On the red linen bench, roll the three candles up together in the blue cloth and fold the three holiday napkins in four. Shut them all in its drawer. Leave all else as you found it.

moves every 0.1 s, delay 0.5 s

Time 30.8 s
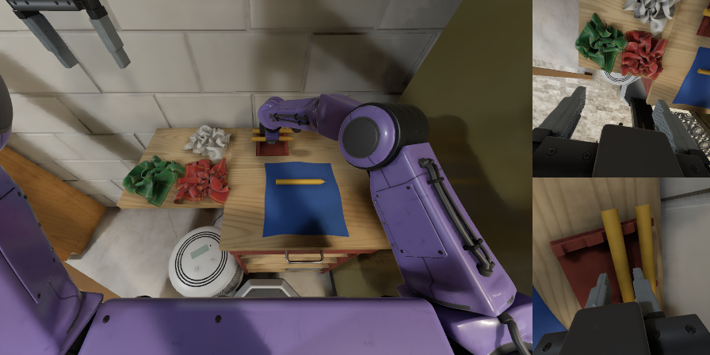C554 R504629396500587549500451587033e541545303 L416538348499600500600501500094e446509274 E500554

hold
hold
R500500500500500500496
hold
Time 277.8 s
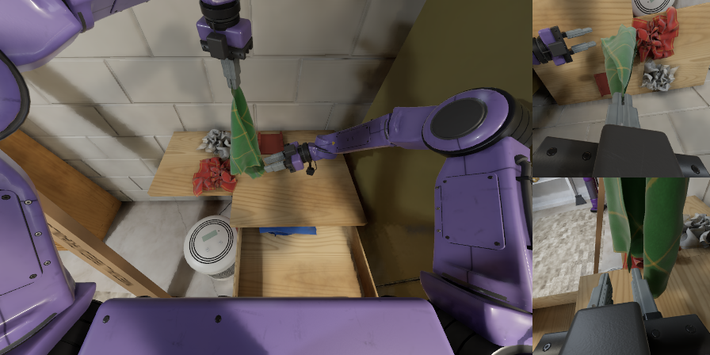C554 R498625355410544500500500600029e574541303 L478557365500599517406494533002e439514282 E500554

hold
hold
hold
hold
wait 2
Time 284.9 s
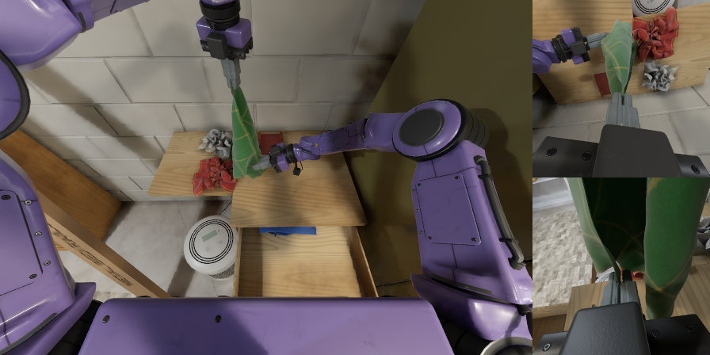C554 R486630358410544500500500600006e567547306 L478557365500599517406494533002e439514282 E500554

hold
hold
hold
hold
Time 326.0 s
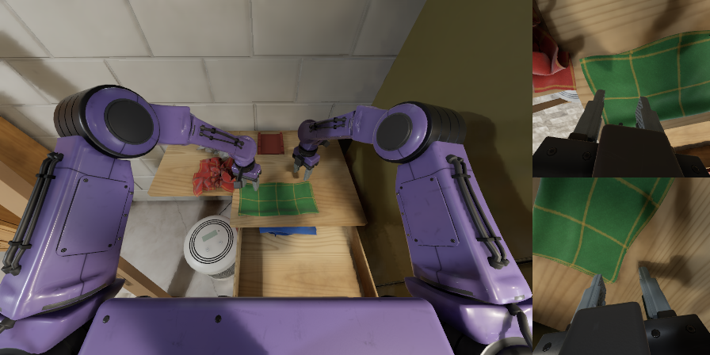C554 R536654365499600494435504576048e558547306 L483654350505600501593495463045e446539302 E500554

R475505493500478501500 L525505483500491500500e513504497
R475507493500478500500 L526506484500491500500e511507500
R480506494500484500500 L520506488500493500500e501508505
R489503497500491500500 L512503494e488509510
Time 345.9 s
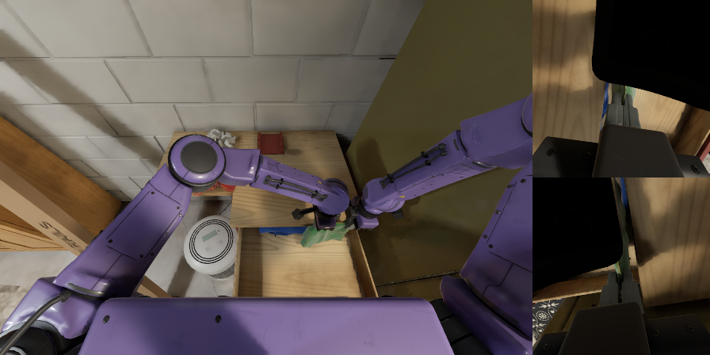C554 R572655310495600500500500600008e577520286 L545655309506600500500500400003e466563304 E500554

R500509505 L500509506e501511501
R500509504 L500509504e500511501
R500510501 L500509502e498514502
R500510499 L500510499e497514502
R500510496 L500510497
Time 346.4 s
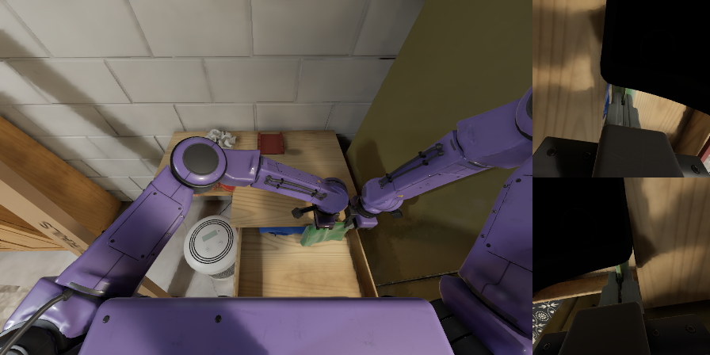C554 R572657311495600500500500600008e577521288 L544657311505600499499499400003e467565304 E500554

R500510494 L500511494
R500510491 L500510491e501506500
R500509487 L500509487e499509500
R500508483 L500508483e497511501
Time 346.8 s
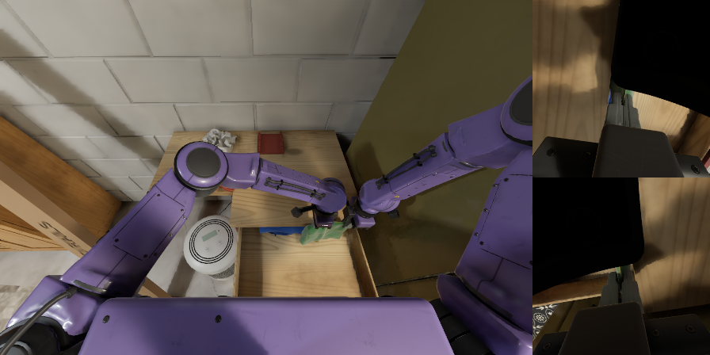C554 R572660312495600501500499600008e577523289 L545660312505600499499499400003e467567304 E500554

R500508480e500503500 L499508480e499509500
R500508479e500505505 L499508479e499510500
R500509478 L499509478e499512500
R500510478 L500510478e500511499
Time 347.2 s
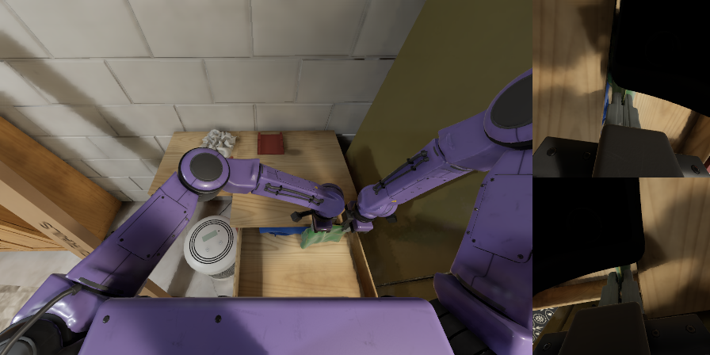C554 R572664309495600501500499600008e577527292 L544664309505600499499499400003e467572304 E500554

R500512479 L500512478500500499500e501511499
R500513479 L500513479e499513499
R500515480 L500514479500500498500e495517500
R500515479e499517511 L500515480500500497500e496518500
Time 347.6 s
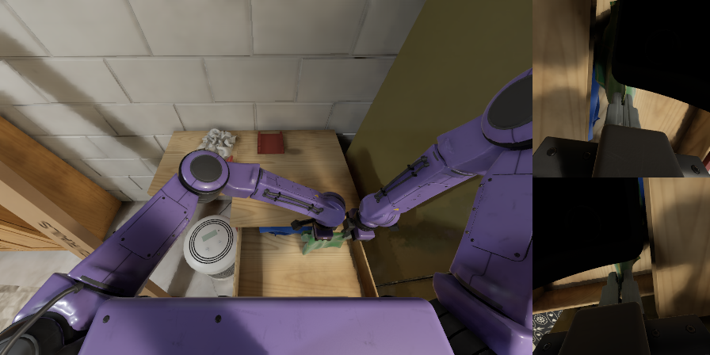C554 R572666302495600501500499600008e578528293 L544666302505600499499499400003e466575305 E500554

R500516480e498518512 L500516480500500496500e497516499
R500517480e499520512 L500517479500500496500e496518498
R500518480e501522512 L500518479500500496500e495522498
R501519480e502524511 L500518479500500496500e495521497
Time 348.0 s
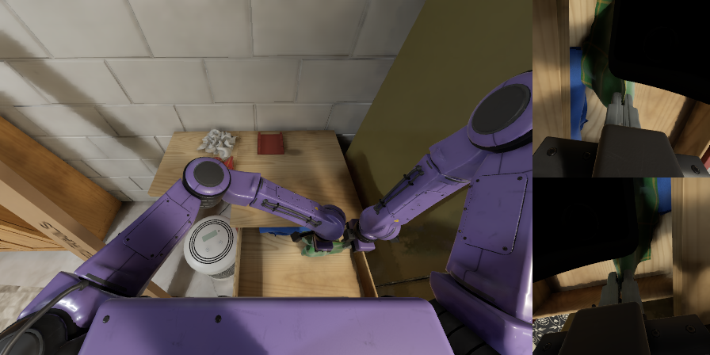C554 R572671296495600501500499600008e579531295 L544671296506600499499500400003e466578304 E500554

R501519480e503525511 L500518480500500496500e497519497
R500520479e503528511 L499520480500500496500e496521496
R500521479e503530511 L499522479501500496500e495526494
R500523478501500500500e504535511 L500524478502500495500e496526493
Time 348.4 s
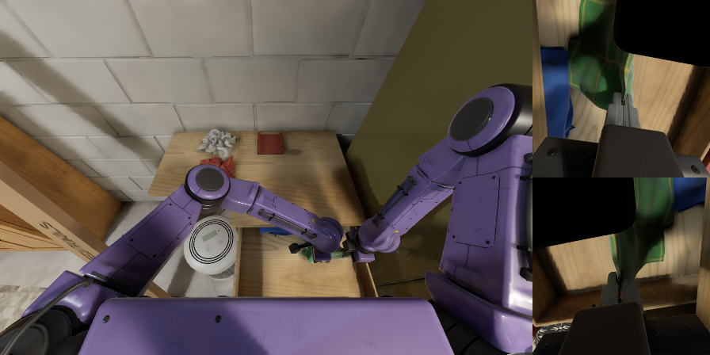C554 R572677289495600501500499600008e579539300 L544677288510599499499500400003e464586304 E500554

R500525478502500500500e505538509 L500525477502500495500e498523492
R500525478503500500500e505540508 L500525479503500494500e496525491
R500524480503500500500e504538506 L500523480503500495500e494528489
R500520483503500500500e503533504 L500520483503500495500e494525490
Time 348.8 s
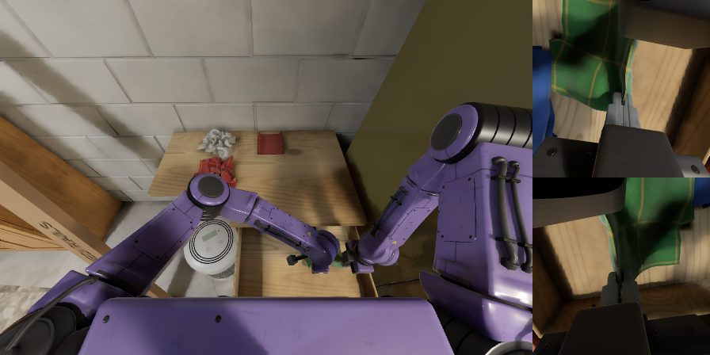C554 R572684282495600501500499600008e580548304 L544683281515599500499500400003e463593302 E500554

R500516487e503526502 L500516487502500496500e497518492
R500509492e502516500 L500510492
R500504496501500500500e501508500 L500504496
R500501499e500503500
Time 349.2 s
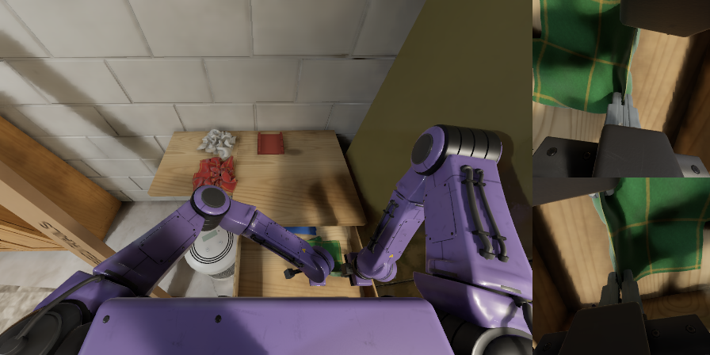C554 R572691275495600503500497600008e581558306 L544691275520598502500502400003e462600300 E500554

Re500501500
hold
hold
hold
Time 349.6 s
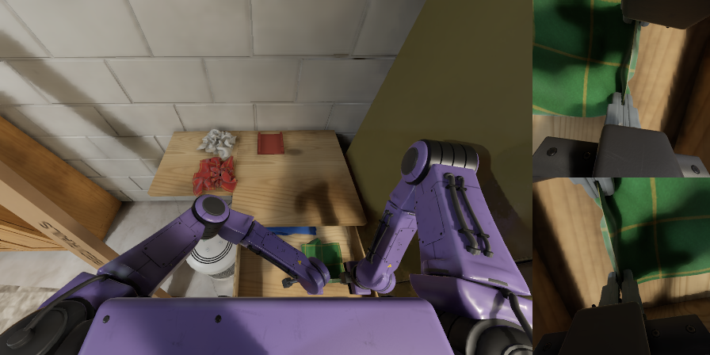C554 R572696271495600505500495600008e582567307 L544696271524597504500505400003e461607297 E500554

R500500499500500499505 L500500500500500500510
R500500498500500499518 L500501499501500500523
R500499497499500500500 L501501498
R500499496499500500507 L501500497501500500507
R500498494 L501499495500500499500
R500498492499500500507 L501498493499500498507
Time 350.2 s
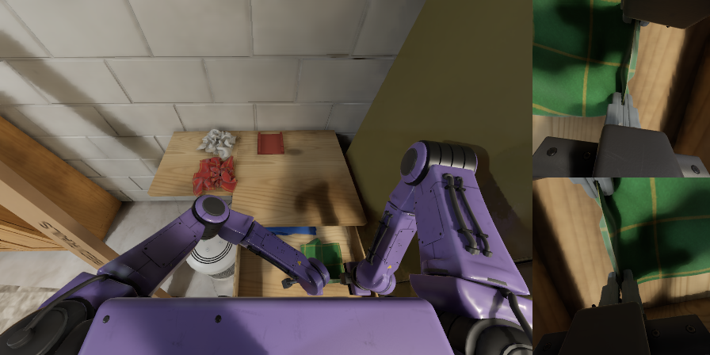C554 R572696271495600506500494600008e582568307 L544696271524597504500505400003e461607297 E500554

R500496491 L500496491
R500494492498500500500 L500494492498500497500
R500489496498500500500 L500489496498500499500
R499483501497500500504 L499483501497500500504
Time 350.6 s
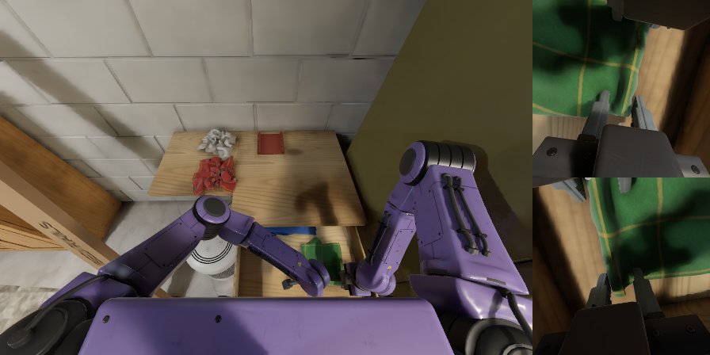C554 R573696270495600505500495600033e582568307 L545696270524597505500505400033e462607297 E500554

R498477507497500500500 L499477506497500502500e496488508
R498473511497500500500 L497473510497500503500e494485510
R498472517 L495471514498500503500e492483511
R497473523 L490470519499500503500e489480513
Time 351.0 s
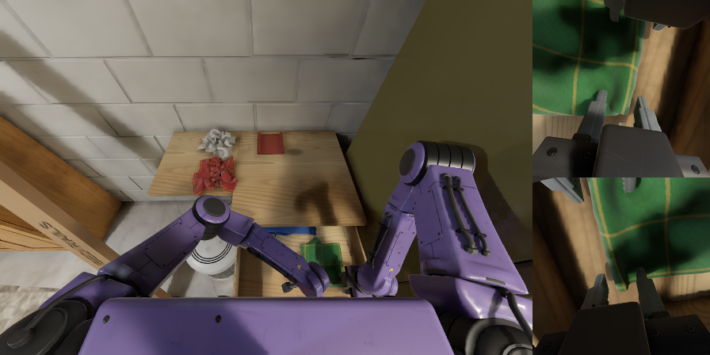C554 R572695267495600504500496600040e582568307 L545695267526596504500504400040e461607297 E500554

R497475532 L484471524500500503500e483478514
R496476539 L478471529500500504503e476477515
R495476546 L472471533
R494476550 L469471535500500503500
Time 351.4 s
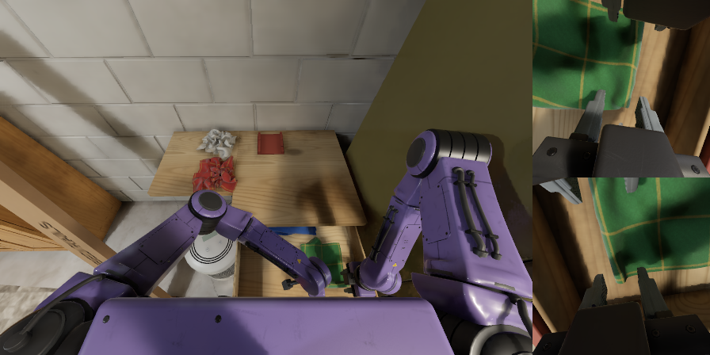C554 R572688269495600501500499600044e580559307 L544688269525597501500501400044e459603300 E500554

R494476550 L467472536500500503500
R492476547 L467473535500500504500e465477509
R491475543 L466475535500500504500
R489474541500500501500 L465476534500500504500
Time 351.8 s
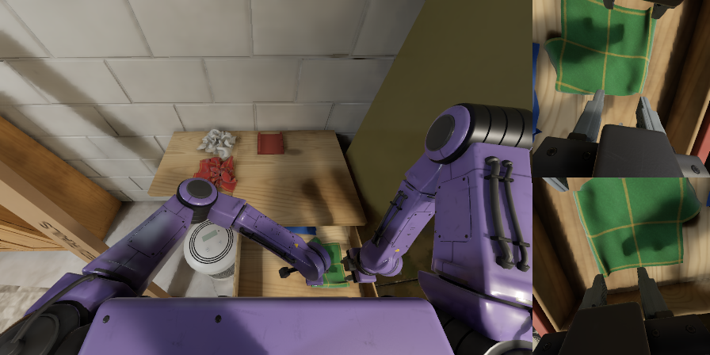C554 R571679279495600500500500600044e578544303 L539678276522598500500500400047e454596305 E500554

R487472540501500503500 L463476535500500503500
R485471540501500504497 L461475535500500503500e460480499
R483470540501500505500 L459475536500500503500e459482496
R482470539501500506500 L458476536500500504500e459483494
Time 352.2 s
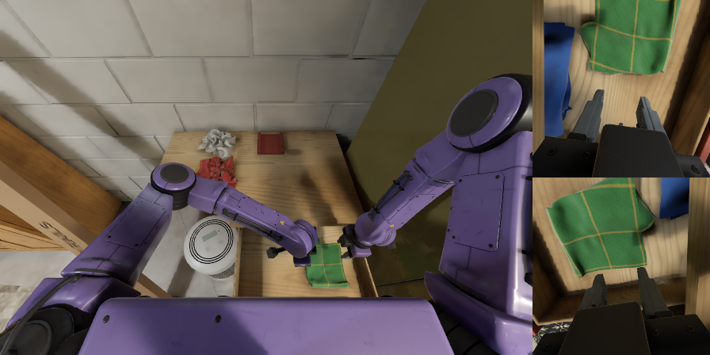C554 R569671295495600500500500600044e575532297 L529669288519598500500500400047e442587309 E500554

R481471537501500506500 L458478535500500504500
R481473535502500507500e507493488 L459480533
R483475532502500506500e506495490 L463481530500500503500
R484477528501500506500e506497492 L466483527500500503500
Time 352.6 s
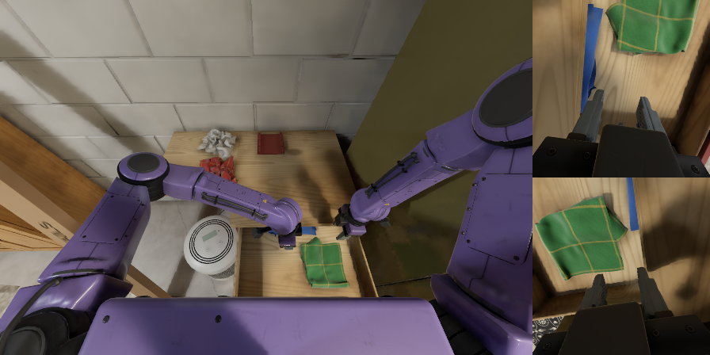C554 R565662309493600501500499600044e574525292 L517660300515599500500500400047e429580310 E500554

R487481523501500505500 L472486522
R490486518501500504500 L479489518
R494491511 L487493511
L494497505500500501500
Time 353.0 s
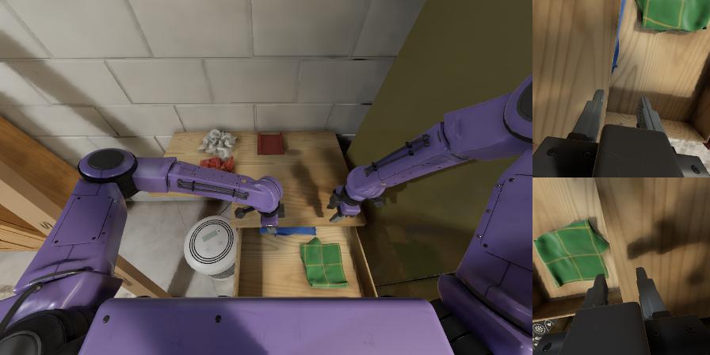C554 R559653322486599502500498600041e576522288 L503653312512599500500500400047e416575307 E500554

hold
L500500500
hold
hold
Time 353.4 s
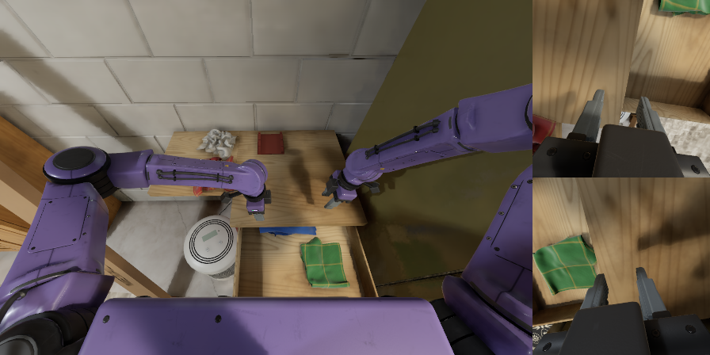C554 R554645331480598503500497600041e578520286 L492647320509600500500500400047e407570304 E500554

L492499505501500501500
L484498510503500502500
R500500500 L474497517504500502500
R500500500 L469497521505500503500e479498489
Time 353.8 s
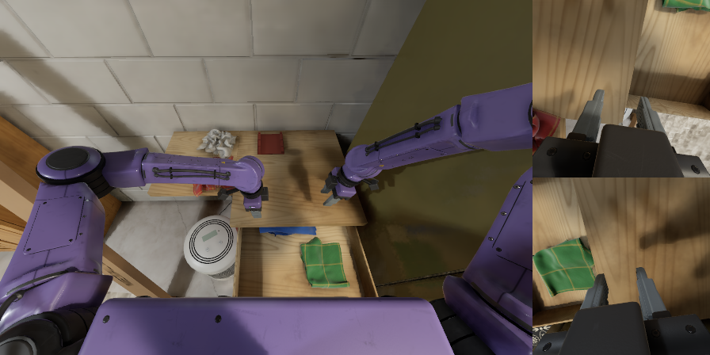C554 R553644331480598503500497600041e578520286 L491646321509600500500500400047e407570304 E500554

L463497525506499503500e477499487
L460496526507499504500e475499485
L457496526508499504500e474498483
L455497524508500504500e472499480
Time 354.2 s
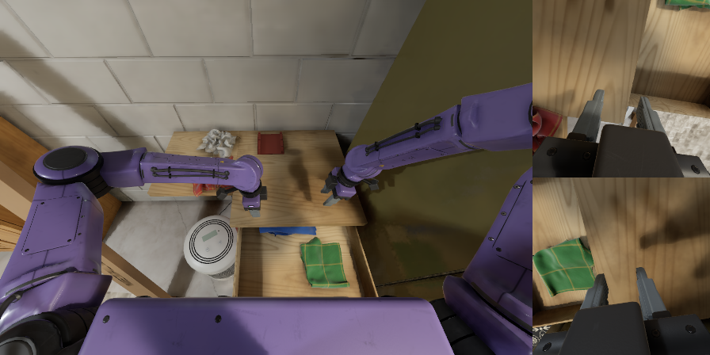C554 R553644331480598503500496600041e578520286 L489646323508600502500502400047e405569303 E500554

L455497520509500504500e473500479
L455498516509500503500e472501476
L456500510510499502500e470504472
L455503507511498502500
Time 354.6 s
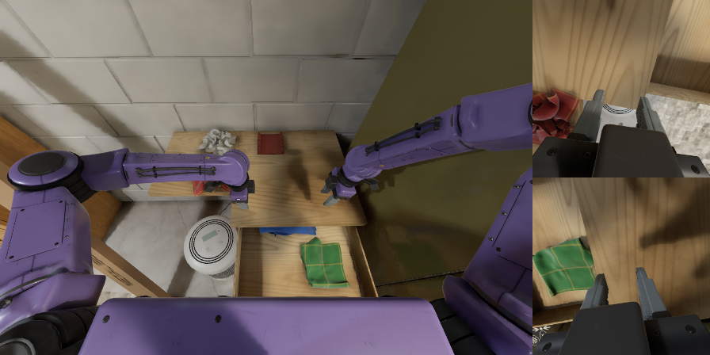C554 R553644331480598503500497600041e578520286 L477645330505600508500508400047e398569299 E500554

L454506503513498501500
L452508502515498501500
L453511501516498501500
L455512501516497501500
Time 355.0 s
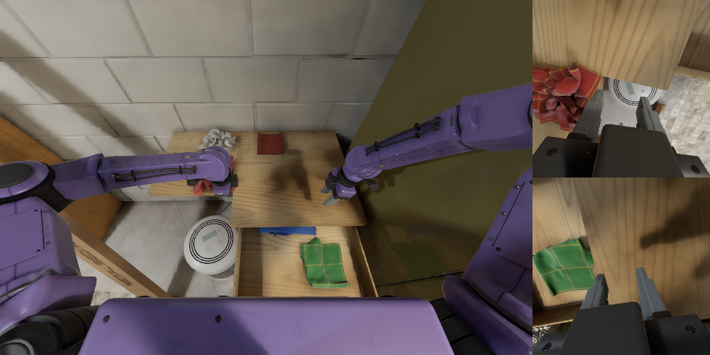C554 R553644331480598503500497600041e578520286 L462644337501598518500518402047e389569292 E500554

L460514501516497500500
L465515501516497500500
L472517500516498501500
L477518500515498501500
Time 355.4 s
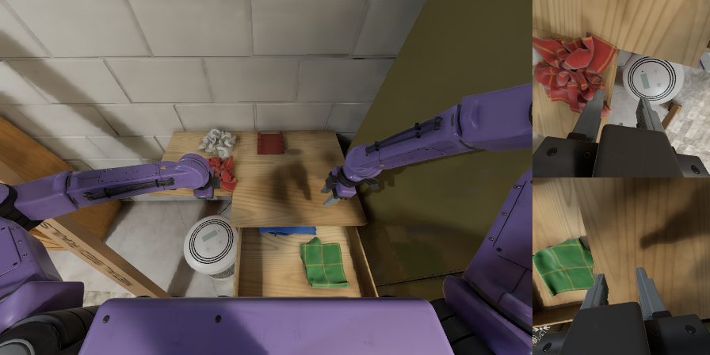C554 R553644331480598503500497600041e578520285 L447645339499595532502532405047e378571280 E500554

L481520500515498501500
L483521500515498501500
L486520500513498501500
L490517500510498501500
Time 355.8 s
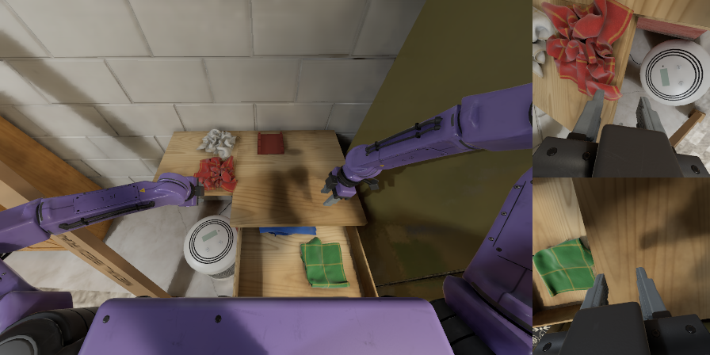C554 R553644331480598503500497600041e578520286 L432650340497587549504549413047e370574266 E500554

L495510500507499501500
L498505500
hold
L500500500500500500500
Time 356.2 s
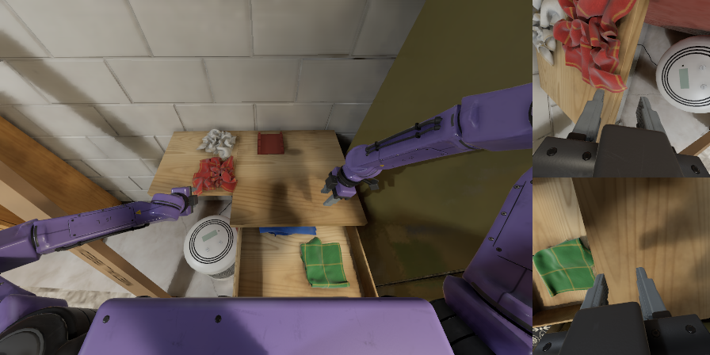C554 R553644331480598503500496600041e578520286 L425657340495577563506563423047e368577260 E500554

hold
hold
hold
L499502502500501500510
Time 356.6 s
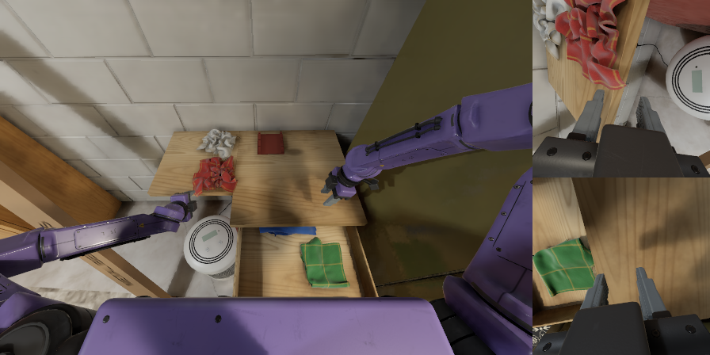C554 R553644331480598503500496600041e578520286 L423661340493571570506571430047e368579259 E500554

L499504505501502500521
L498506508
L498508510501502500510
L497509511501502500500
L498511512
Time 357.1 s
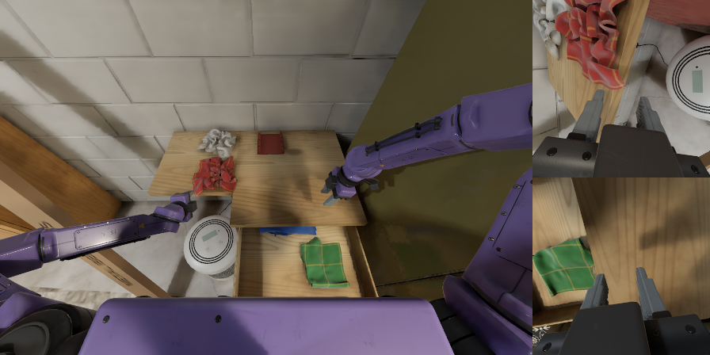C554 R553644331480598503500496600041e578520286 L422661340493571570506571429047e368579259 E500554

L498513513
L499514515
L500514516e506508513
L500513516
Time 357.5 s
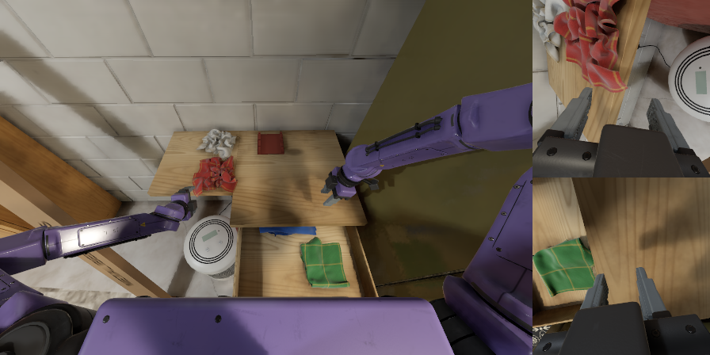C554 R553644331480598503500496600041e578520286 L422663343495570571505571430078e368579260 E500554

L499509516500501500500
L499504517
L499501517
L500500517
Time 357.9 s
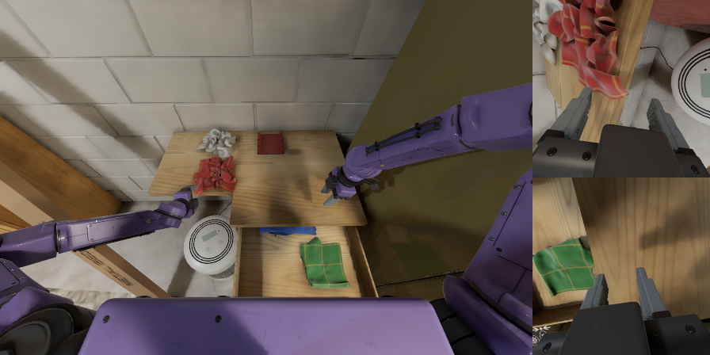C554 R553644331480598504500496600041e578520286 L421668348496570572504572430078e370581266 E500554

L500500514
L500499511500500500496
L500496505
L500493501500500500494
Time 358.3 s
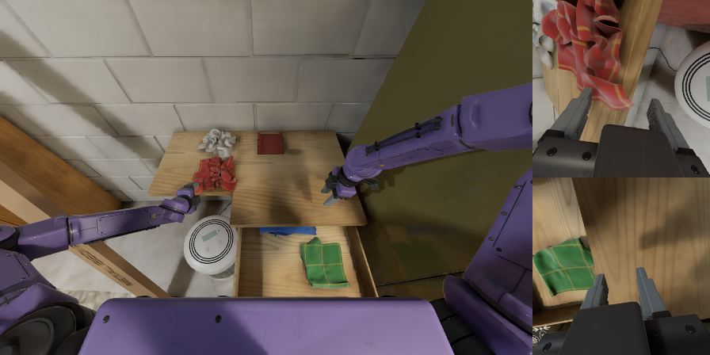C554 R553644331480598504500496600041e578520286 L421671354496570572503572430078e372583269 E500554

L500492496
L500492493501500500494
L500494491
L500494491500500500494
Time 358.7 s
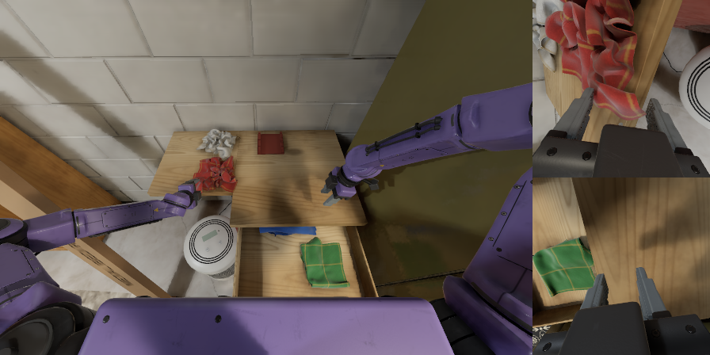C554 R553644331480598503500496600041e578520285 L421670358496570572503572430074e373583272 E500554

L500495493
L501495494500500500495
L500495496
L500495497500500500495
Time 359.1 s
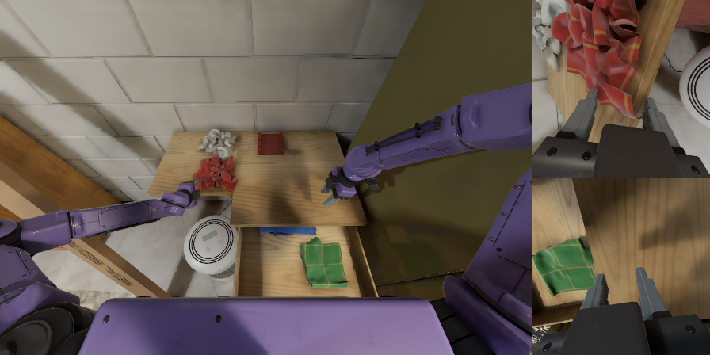C554 R553644331480598503500496600041e578520286 L421668357496570572503572431062e373582271 E500554

L500495498
L501496498500500500496
L501496501
L500497503
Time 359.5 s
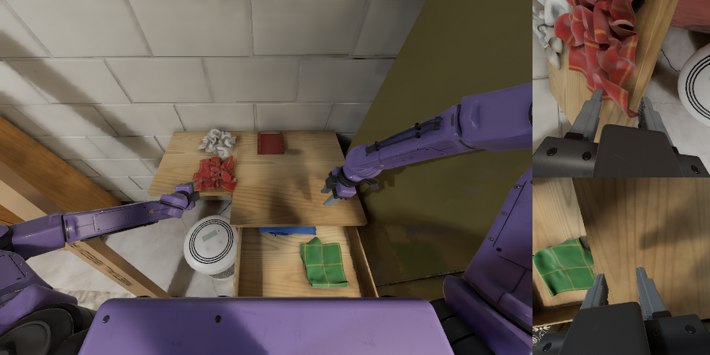C554 R553644331480598503500497600041e578520286 L421666354496570572503572431051e371581268 E500554

L500498504
hold
hold
hold
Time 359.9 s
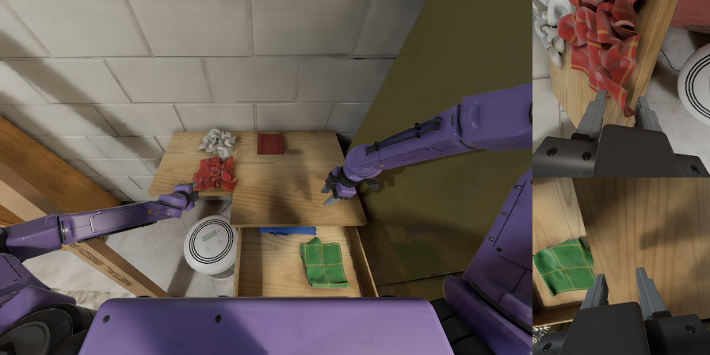C554 R553644331480598503500496600041e578520286 L421665353496570572503572431042e371580267 E500554

L500501499500500500492
L500502497500499500484
L501503496
L501503496500499500493
